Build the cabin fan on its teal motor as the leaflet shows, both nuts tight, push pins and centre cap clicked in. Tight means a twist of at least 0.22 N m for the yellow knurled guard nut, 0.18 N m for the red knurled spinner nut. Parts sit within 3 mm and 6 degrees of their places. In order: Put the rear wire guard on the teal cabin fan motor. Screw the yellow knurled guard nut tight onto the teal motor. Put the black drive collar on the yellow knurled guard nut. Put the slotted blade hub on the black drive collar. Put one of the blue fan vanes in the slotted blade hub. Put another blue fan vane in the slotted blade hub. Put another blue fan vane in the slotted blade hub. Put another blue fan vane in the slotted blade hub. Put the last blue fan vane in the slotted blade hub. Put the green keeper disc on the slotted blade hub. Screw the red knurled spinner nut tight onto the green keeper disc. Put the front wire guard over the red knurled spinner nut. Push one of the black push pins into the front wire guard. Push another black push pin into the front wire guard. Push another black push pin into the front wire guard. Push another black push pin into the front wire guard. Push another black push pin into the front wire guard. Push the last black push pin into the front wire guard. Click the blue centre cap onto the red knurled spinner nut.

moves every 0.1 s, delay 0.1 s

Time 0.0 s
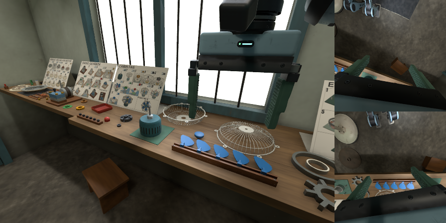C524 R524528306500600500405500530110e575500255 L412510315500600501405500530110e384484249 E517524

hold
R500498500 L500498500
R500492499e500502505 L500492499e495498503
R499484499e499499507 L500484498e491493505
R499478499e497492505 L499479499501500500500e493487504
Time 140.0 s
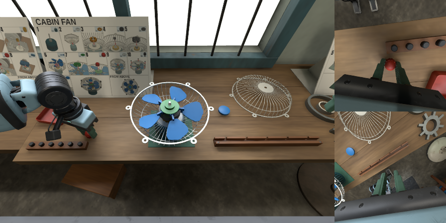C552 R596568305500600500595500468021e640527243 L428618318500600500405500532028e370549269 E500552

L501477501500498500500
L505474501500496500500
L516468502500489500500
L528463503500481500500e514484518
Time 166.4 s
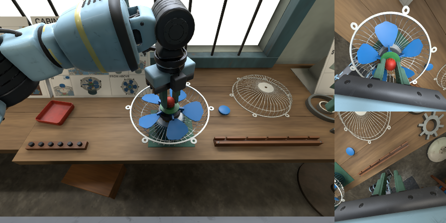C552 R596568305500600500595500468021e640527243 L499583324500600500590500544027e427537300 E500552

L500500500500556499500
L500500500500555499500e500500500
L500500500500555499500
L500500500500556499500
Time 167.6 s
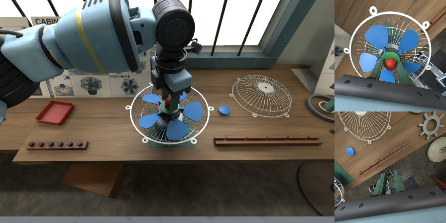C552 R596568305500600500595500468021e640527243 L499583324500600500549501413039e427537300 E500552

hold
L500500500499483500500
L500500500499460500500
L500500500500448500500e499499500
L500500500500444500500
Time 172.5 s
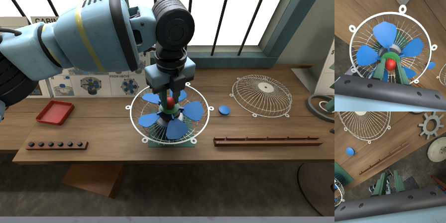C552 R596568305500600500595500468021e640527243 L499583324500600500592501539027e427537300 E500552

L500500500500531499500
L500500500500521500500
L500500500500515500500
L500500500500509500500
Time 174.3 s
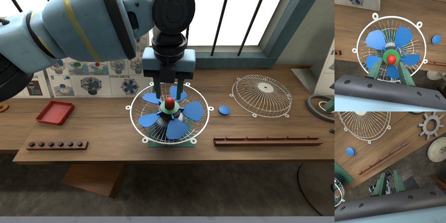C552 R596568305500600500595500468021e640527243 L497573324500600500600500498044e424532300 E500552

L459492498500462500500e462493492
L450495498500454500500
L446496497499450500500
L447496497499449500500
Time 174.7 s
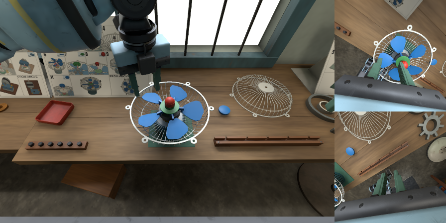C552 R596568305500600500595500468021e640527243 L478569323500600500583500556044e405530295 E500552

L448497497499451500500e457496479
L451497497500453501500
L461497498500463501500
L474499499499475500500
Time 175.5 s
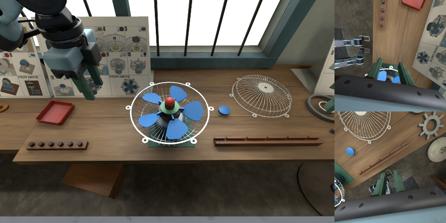C552 R596568305500600500595500468021e640527243 L451568321500600499508501600044e386530284 E500552

hold
B501498500
B502493500
B504488500
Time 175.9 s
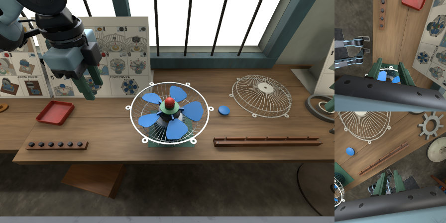C552 R596568305500600500595500468021e640527243 L451568322500600499509500600044e386530284 E500552

B505483500
B506479500
B508476499
B509472499
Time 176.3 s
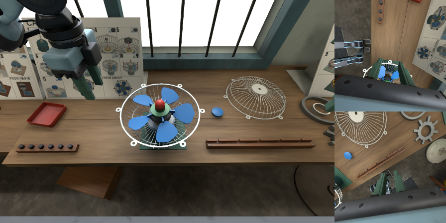C552 R596568305500600500595500468021e638527243 L451568321500600499509500600044e385530284 E500552

B509469500
B510467500
B511465499
B511464499
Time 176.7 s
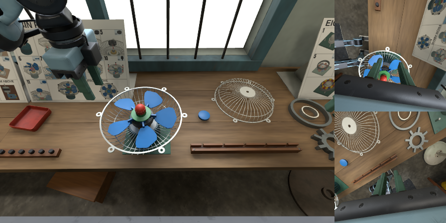C552 R596568305500600500595500468021e640527243 L451568322500600500509500600044e386530284 E500552

B511464500
B511464500
B511465499
B511466499
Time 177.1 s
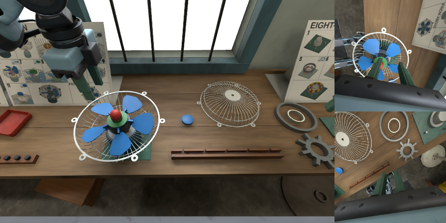C552 R596568305500600500595500468021e639527243 L451568321500600499509501600044e386530284 E500552

B510468500
B509471500
B508475499
B507478499
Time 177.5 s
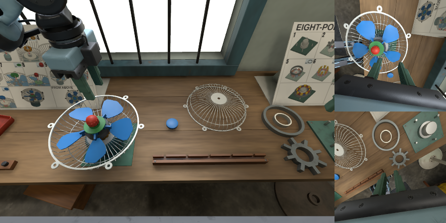C552 R596568305500600500595500468021e638527243 L450568321500600499509501600044e384530283 E500552

B505482500
B504487500
B503492500
B501496500
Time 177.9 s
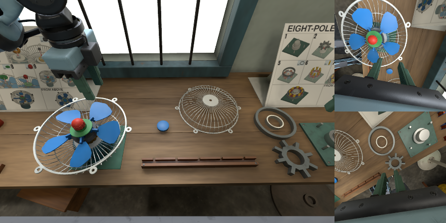C552 R596568305500600500595500468021e639527243 L450568321500600499509501600044e385530284 E500552

hold
hold
hold
hold
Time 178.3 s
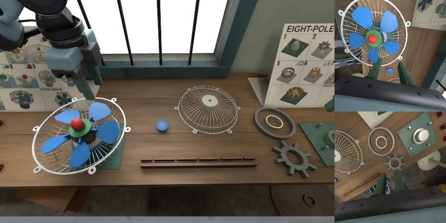C552 R596568305500600500595500468021e640527243 L451568322500600499509501600044e386530284 E500552

R495508510500508500509 L511507505500500500486
R489518520500517500500 L522514510500499500500
R483527531500526500500 L534522516
R479533538500533500500 L542528521500499500500
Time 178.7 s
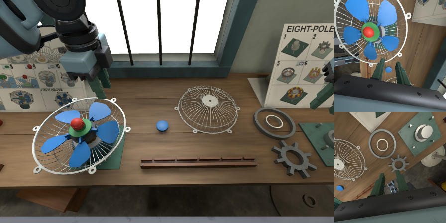C552 R591575314500600500584500446030e636526251 L460573326500600499508501600030e394532290 E500552

R478536541500535499500 L545530522500499500500
R477536542501536499500e474499541 L547530522500498500500e546510519
R476536542501536500500e471501540 L547530522e548510516
R476536542501536500500 L548531522501499499500e549513513
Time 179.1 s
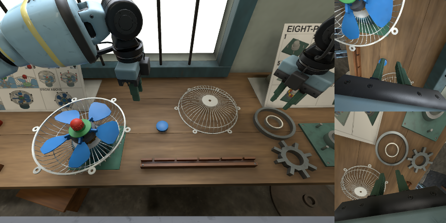C552 R582589329501600499550499413030e629526265 L477585334500600498506502600030e408536296 E500552

R479534539501534500500 L547531522501498499500
R481530534501530500500 L546530521501498500500
R487524524501520500500 L542526519
R493518513501511500500 L536523517
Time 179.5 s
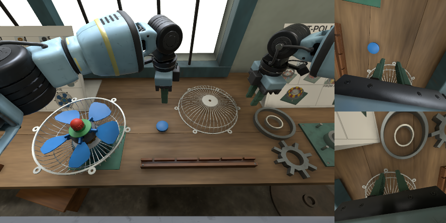C552 R573605346500600499503499400030e613531283 L499600345500600498503502600030e437544301 E500552

R498510505 L524520511501499500500
R500503501501501500500 L512517506
L504510503
L501503501501500499500
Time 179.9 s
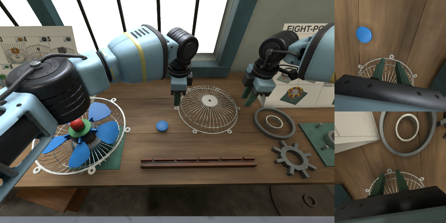C552 R572607347500600500498500400030e612533284 L506607348499600499502501600030e447548300 E500552

hold
hold
hold
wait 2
R499510502 L499510501500499500500
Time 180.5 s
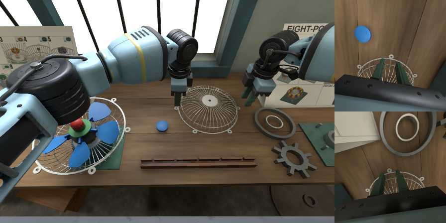C552 R572607347500600500499500400030e612533284 L506607348500600500502500600030e447548300 E500552

R498520503500499500500 L498520503500498500500
R497523503 L497524503500497500500
R498520503500499500500 L498520502
R499517501 L499516500500499500500e503505499
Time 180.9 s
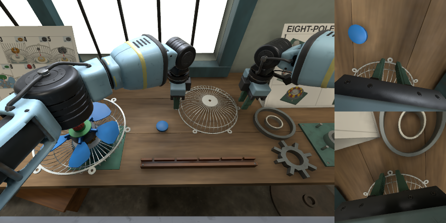C552 R571615348500600500500500400030e609537286 L505615349500600499499501600030e448553299 E500552

R500513500 L500513500
R500507500 L500507500
hold
R500501500
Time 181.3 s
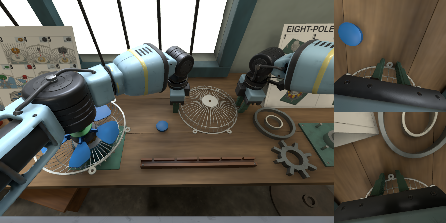C552 R571619349500600500500500400030e609539286 L505619349500600500499500600030e448554299 E500552

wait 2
R500501499500500499470 L500501500500500500470
hold
R500501500
hold
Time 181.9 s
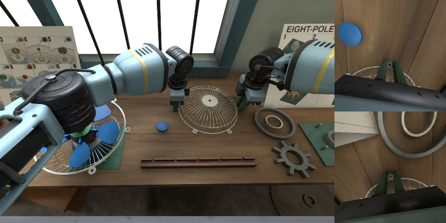C552 R571619349501600500500500400016e609539286 L505619349500600500499500600016e448554299 E500552

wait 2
R500494501 L500494500
R500486501 L500486500
R500474501 L500474500
R500465500e503482497 L500465500
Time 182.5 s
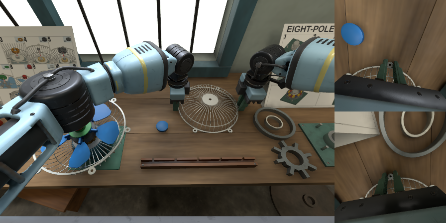C552 R571617349501600500500500400016e609538286 L505617349500600500499500600016e448553299 E500552

R500456500e503478496 L500457500
R499452500e503478495 L500452500
R499450500500500501500e502478494 L500450501
R499452500e500478495 L499452500
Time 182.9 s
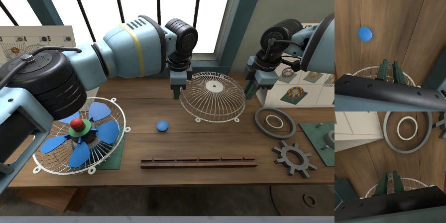C552 R571596349501600500500500400016e611527283 L505596350500600500499500600016e446541300 E500552

R497454499 L498454499
R494455497 L494455498
R485467492 L485468492e482482501
R475479487 L476479486e466488501
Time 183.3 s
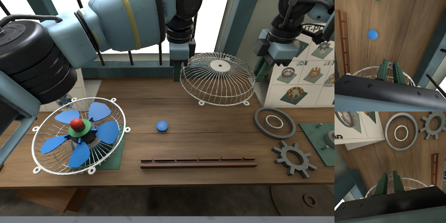C552 R570578348500600500500500400016e610520282 L504578349500600500499500600016e445533300 E500552

R466490482 L466489481e454495500
R459495479 L460496478499499500500e450498498
R457500476 L457501475
R456500476499499501500 L457500475
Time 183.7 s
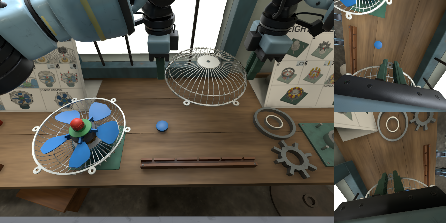C552 R556572340501600500500500400016e607515283 L490572341500600500498500600016e427529300 E500552

R457500476 L457500475
R456500476 L457501475
R456499477500499500500 L456501475
R457499477e476490508 L458500475499499500500e458501478
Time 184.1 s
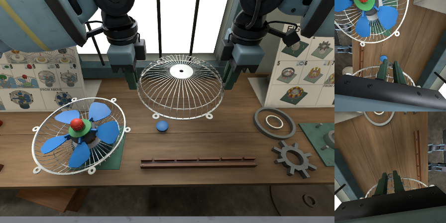C552 R534572328500600500501500400016e598512287 L469572329500600500498500600016e399532292 E500552

R465499481500499501500 L466500480
R474500486 L475500485
R487500493 L487501492
hold
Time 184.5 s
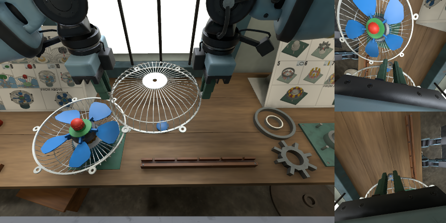C552 R521572321500600500502500400016e591510289 L455571321500600500497500600016e388532286 E500552

hold
R501500500 L501500500
hold
B499503500
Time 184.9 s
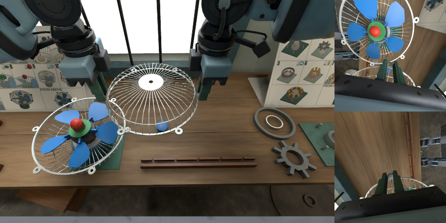C552 R520572320500600500502500400016e591510289 L455572320500600499497501600016e388532286 E500552

B498508500
B496513500
B495518500
B494523500
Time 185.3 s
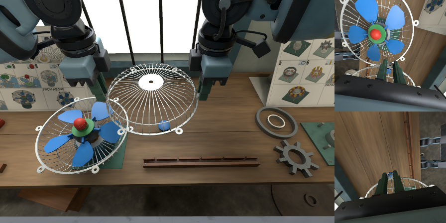C552 R520572320500600500502500400016e590510289 L455572320500600499497501600016e387532286 E500552

B492527500
B491530500
B491533500
B491535500
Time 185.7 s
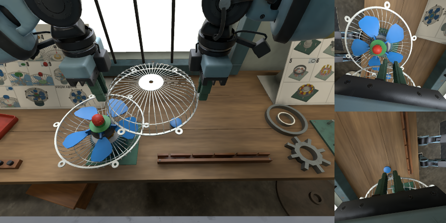C552 R520572320500600500502500400016e591510289 L455572320500600499497501600016e388532286 E500552

B490536500
B490536500
B490535500
B490533500
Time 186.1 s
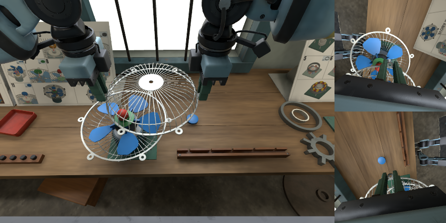C552 R520572320500600500502500400016e589510289 L455572320500600499497501600016e386532286 E500552

B491531500
B492528500
B493524500
B495520500
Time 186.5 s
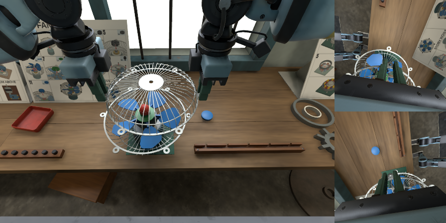C552 R521572320500600500502500400016e590510289 L455572320500600499497501600016e387532286 E500552

B496515500
B497509500
B499504500
hold
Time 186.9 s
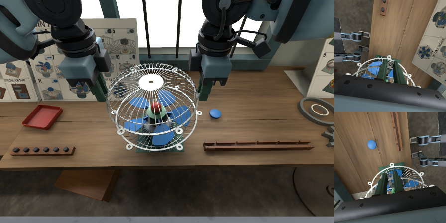C552 R521572320500600500502500400016e591510289 L455572320500600499497501600016e389532286 E500552

hold
hold
hold
hold
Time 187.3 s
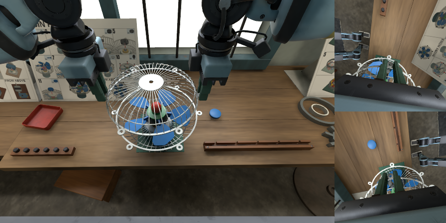C552 R520572320500600500502500400016e591510289 L455572320500600499497501600016e388532286 E500552

hold
hold
R502509498 L502509499500501500500
R504518496500501500500 L504518498
R505520496 L505521499500502500500
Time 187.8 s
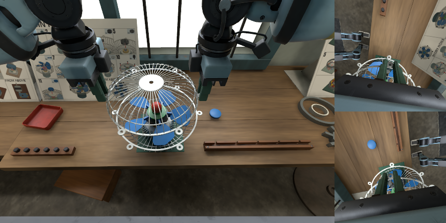C552 R521573320500600500502500400016e592510289 L455573320500600499497501600016e388533286 E500552

R504517496500502500500 L505517499
R502510497 L503510499
hold
hold
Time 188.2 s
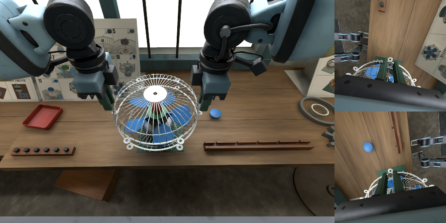C552 R522581318500600500500500400016e593513290 L457581320500600499499501600016e389537287 E500552

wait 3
R500500500500500500500
hold
hold
R500508500 L500508500
R500515500 L500515500
R500515500 L500515500
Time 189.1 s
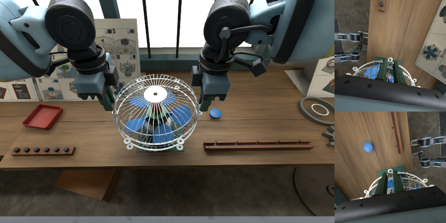C552 R523583318500600500500500400016e593515290 L457583320500600499499501600016e389539287 E500552

R500511500 L500511500
R500508500 L500508500
R500506500 L500506499
R500503500 L500504500
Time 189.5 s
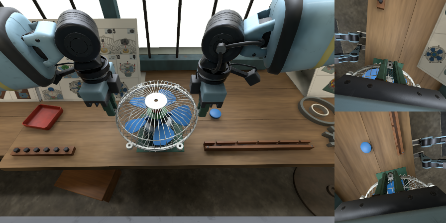C552 R523588319500600500500500400016e593517291 L457588320500600499499501600016e388541287 E500552

R500501500 L500501500
hold
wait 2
R500501500500500500510 L500501500500500500510
hold
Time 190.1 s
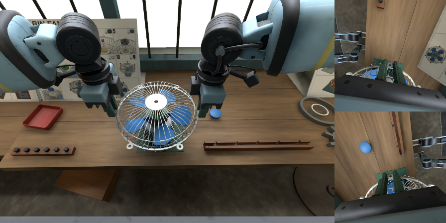C552 R523588319500600500500500400016e593517291 L457588320500600500499500600016e388541287 E500552

hold
hold
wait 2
R500491500 L500492500
R500483500 L500483500
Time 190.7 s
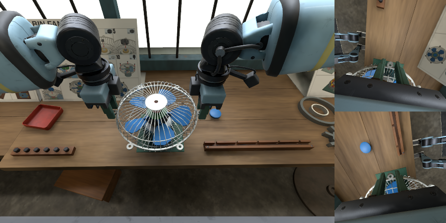C552 R523589319500600500500500400026e593517291 L457588320500600500499500600026e388541287 E500552

R501479500500499500500 L499478500e501485500
R504478500500497500500 L496478500
R511477498500491500500 L489481498500499500500
R521477495500484500500 L480486496500498500500
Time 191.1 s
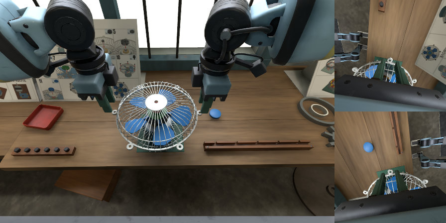C552 R523580319500600500502500400026e594514290 L456580320500600500499500600026e388536286 E500552

R534483492500474500500 L468498494499497500500
R545490490500466500500 L458509492500496500500
R552495489499461500500e543510472 L451517490500496500500
R555496488499457500500e543510467 L446520490500496500500
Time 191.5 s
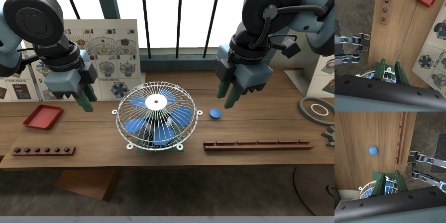C552 R538573316500600500538500408026e608514282 L443579317500600500495500600026e378537278 E500552

R557496487500455500500 L443522489500495500500
R557496487500455500500 L444521489500495500500
R556496487500456500500 L445521489500495501500
R555496488500457500500 L445521490500495501500e479501458
